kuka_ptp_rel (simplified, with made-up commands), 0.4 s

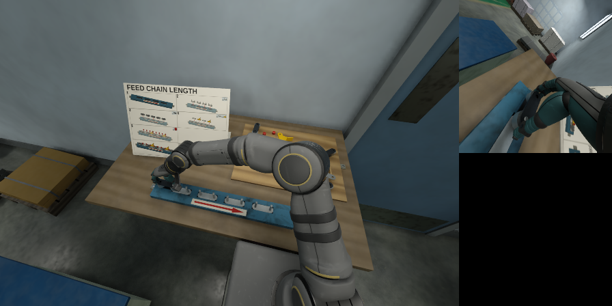R joints -19 46 51 92 -30 25 -16, 303 478 911, 2 0 -100, 2 100 0, 73, tips 14 -5 105, 20 82 105, 5 80 106. Torso joints 537. Base. Head 13 50. Camera 14 178 1504, 62 14 -77, 23 -97 0

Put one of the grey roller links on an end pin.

PTP_REL {A1 -0.28, A2 0.41, A3 -0.45, A4 0.05, A5 -0.25, A6 -0.53, A7 0.06}
GRIP(57.7)
SET_thumb({thumb_x -1.8, thumb_y 0.3, thumb_z 0.1})
